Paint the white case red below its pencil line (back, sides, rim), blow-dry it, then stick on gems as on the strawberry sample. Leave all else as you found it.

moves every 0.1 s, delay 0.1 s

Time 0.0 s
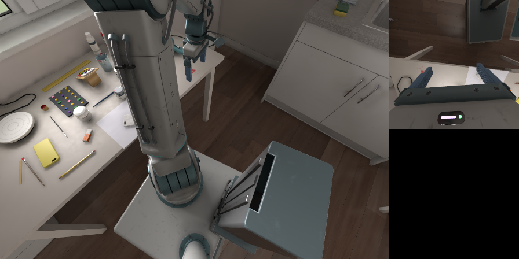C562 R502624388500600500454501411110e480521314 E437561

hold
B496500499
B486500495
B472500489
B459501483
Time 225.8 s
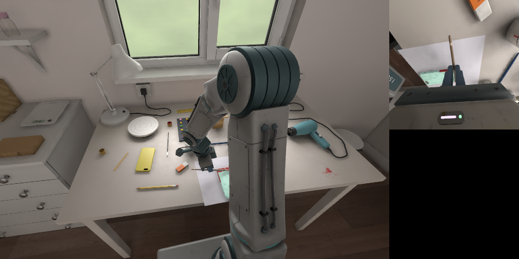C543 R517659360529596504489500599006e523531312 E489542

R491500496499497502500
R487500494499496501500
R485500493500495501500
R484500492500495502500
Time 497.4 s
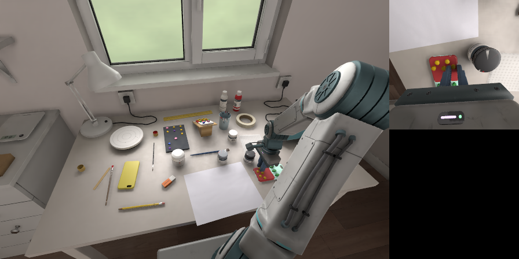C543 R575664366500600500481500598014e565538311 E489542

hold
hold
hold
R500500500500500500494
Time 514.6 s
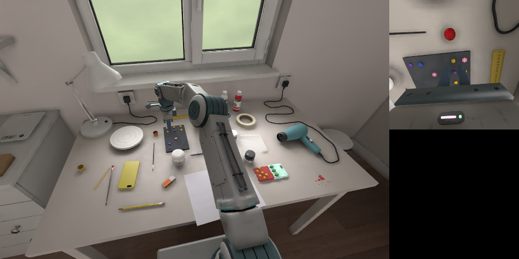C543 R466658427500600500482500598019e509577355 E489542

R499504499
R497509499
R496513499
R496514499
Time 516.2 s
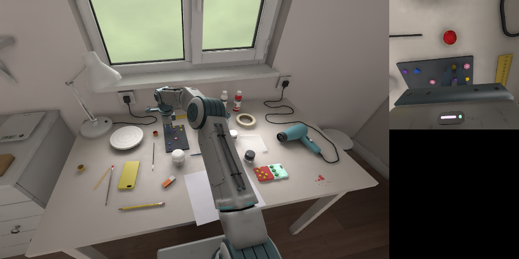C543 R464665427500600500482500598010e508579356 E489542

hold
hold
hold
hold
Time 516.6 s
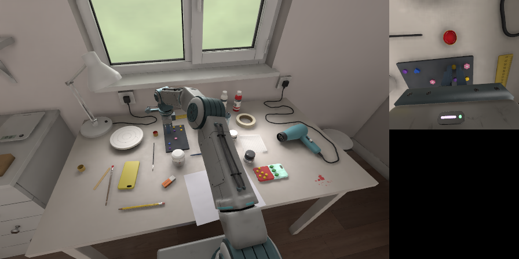C543 R464665427500600500482500598010e508579356 E489542

hold
R501495499
R504489498
R513481493e515481494
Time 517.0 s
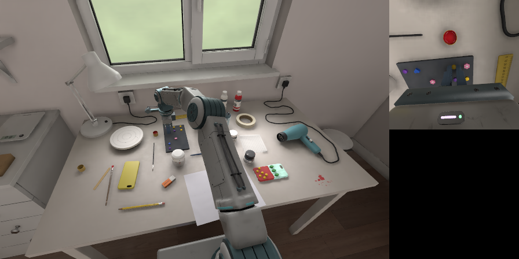C543 R464665427500600500482500598010e508579355 E489542

R524476487
R534474482
R538473478
R541474477
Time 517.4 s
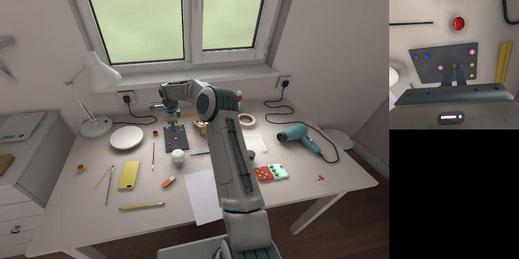C543 R473655422500600501482499598010e517567351 E489542

R542474477
R542475477
R541475477e528471473
R542479477
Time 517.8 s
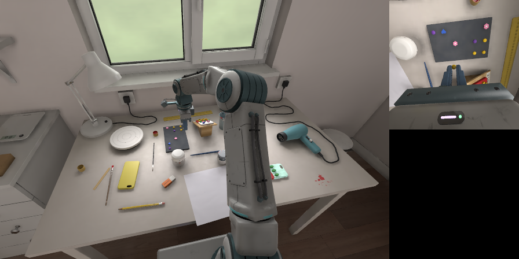C543 R493643411500600501482499598010e531549337 E489542

R543485477
R543495476
R544502475
R545507475
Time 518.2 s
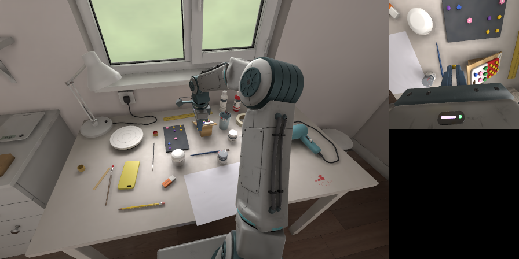C543 R508638402500600501482499598010e538542329 E489542

R546508475
R546508475
R545508475e518491480
R545508475
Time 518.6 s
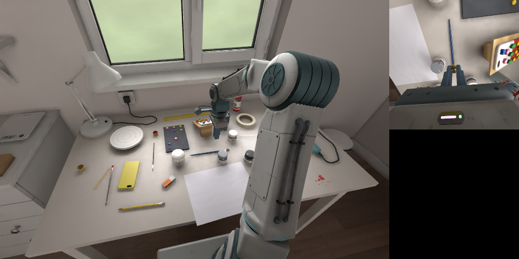C543 R530642391500600500482500598010e547535317 E489542

R546508476
R546508476
R545508475
R545508475
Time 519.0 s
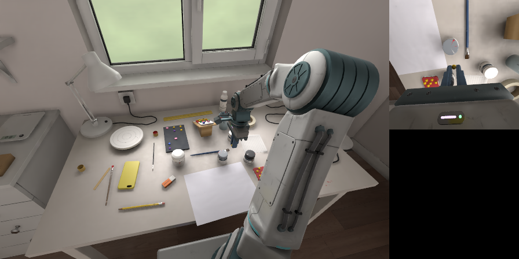C543 R546645382500600500482500598010e552533311 E489542

R545508475
R544511476e518501488
R542516477
R538524480
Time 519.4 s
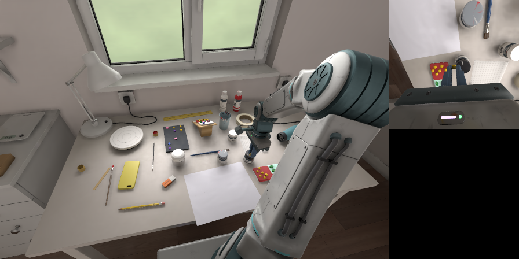C543 R565649371500600500482500598010e557532305 E489542

R532529483500500500500
R520526489
R511518494
R504509498
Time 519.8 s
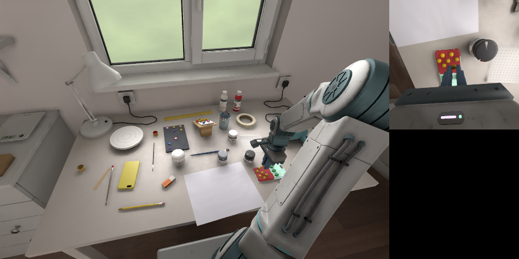C543 R578660364500600500482500598010e565536306 E489542

R501503499
hold
hold
hold
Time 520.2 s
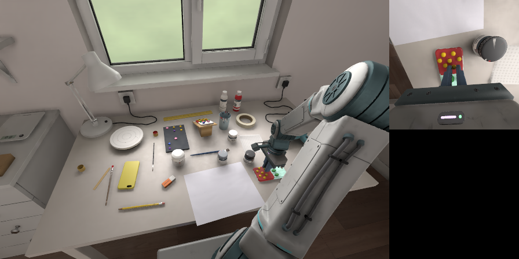C543 R579662363500600500482500598010e567536307 E489542

R500502501
R500504501
R499508501500499500500
R499509501
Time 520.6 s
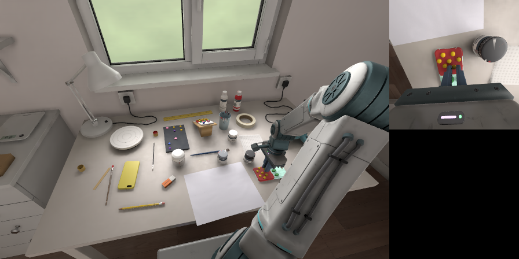C543 R579663363500600500482500598010e567537308 E489542

R499507501
R500504500
R500504500
hold
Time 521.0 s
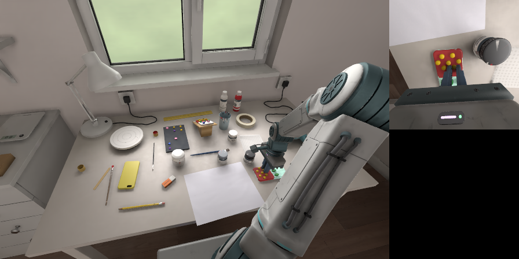C543 R579665364500600500481500598010e568538310 E489542

hold
R500503500
R500503500500500500507
R500502500
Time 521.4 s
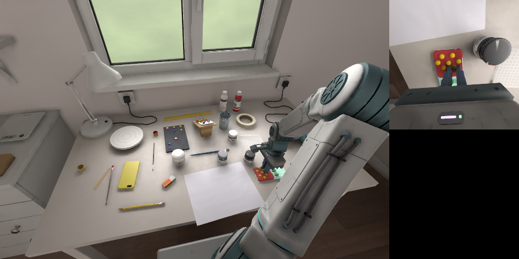C543 R579665364500600500481500598010e568538310 E489542

R500502500500500500510
R500502500500500500504
hold
hold
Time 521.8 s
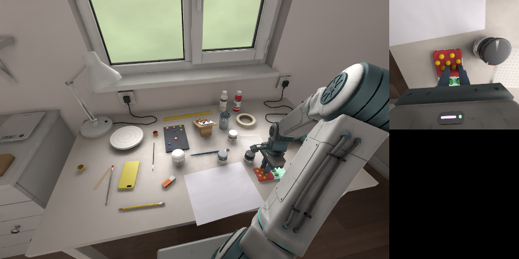C543 R579665364500600500481500598020e568538309 E489542

hold
hold
hold
R500500500
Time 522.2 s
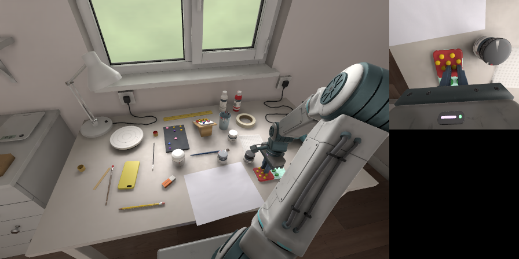C543 R579665364500600500481500598014e568538309 E489542

R500497500
R500494500
R500493500
hold
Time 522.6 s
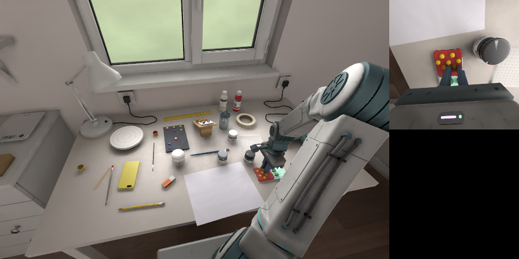C543 R579663364500600500481500598014e567537308 E489542

hold
hold
R500500500500500500494
hold
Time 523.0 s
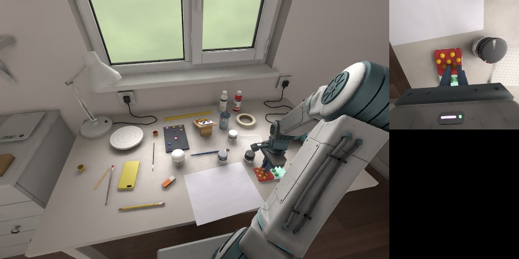C543 R579663364500600500481500598014e567537308 E489542

hold
hold
R500501500500500500494
R500503500
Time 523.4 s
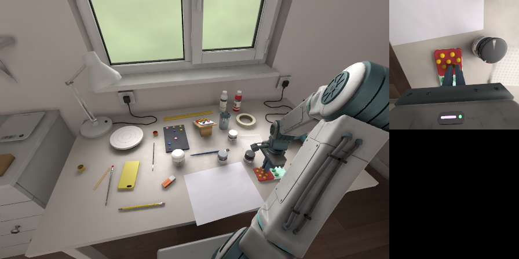C543 R579663364500600500481500598006e567537308 E489542

R500504500
R500504500
hold
hold
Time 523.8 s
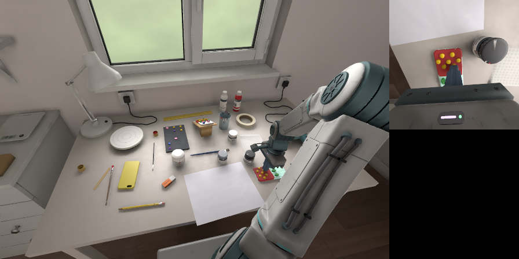C543 R579663364500600501481499598000e567537309 E489542

R499498500
R497491502
R491478507
R483469512500500500510
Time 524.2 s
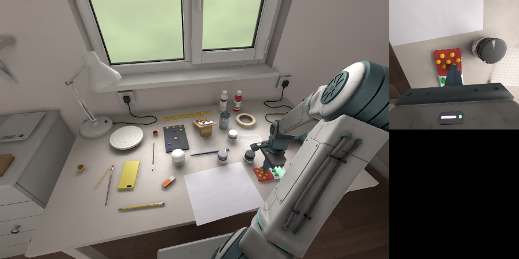C543 R578661364500600500481500598000e565535307 E489542

R475468517500500500506e484491494
R469473522500500500507e486494499
R465481526
R461487528500500500504
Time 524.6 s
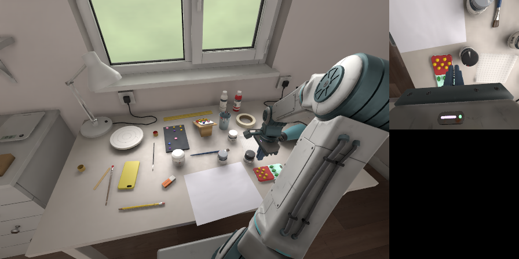C543 R569650371500600500481500598004e559533305 E489542

R459490528
R459491529500500500503
R460491529
R460491529
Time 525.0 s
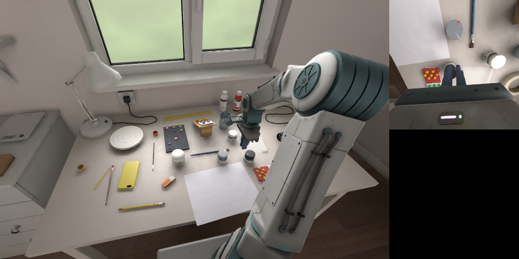C543 R552645383501600500481500598008e554534312 E489542

R460490528
R460491528500500501503e491511521
R460491529e491512522
R460491529500500500500e488513523
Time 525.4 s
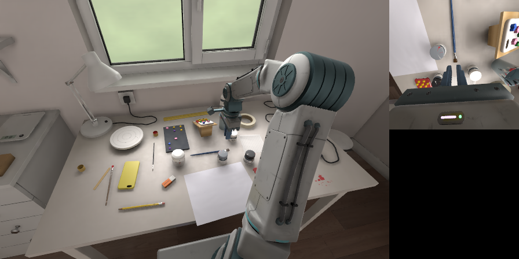C543 R534640396500600500481500598011e548539322 E489542

R459492529
R459494529500500500503
R460497529
R460500529
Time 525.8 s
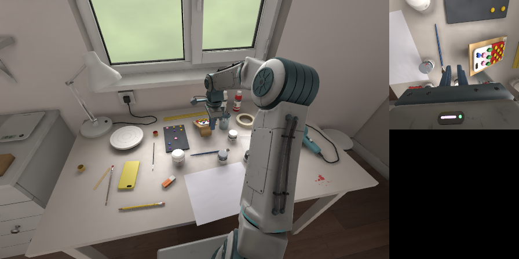C543 R519637407500600500481500598014e543543330 E489542

R460503528
R462508527501500500503
R465520525
R467531523
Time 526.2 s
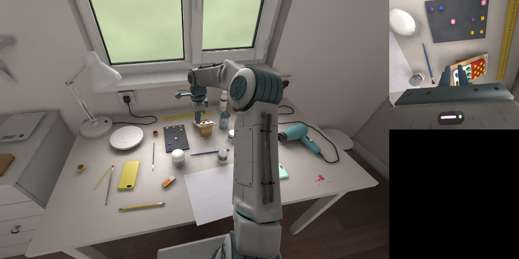C543 R502639419500600500481500598017e533553341 E489542

R469537522e481537527
R471537521
R478530516
R485521511
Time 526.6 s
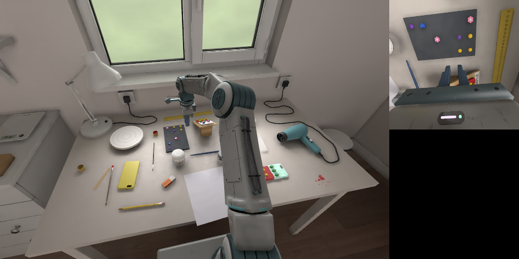C543 R489653428500600500481500598017e525568352 E489542

R493509506
hold
R500500500
hold
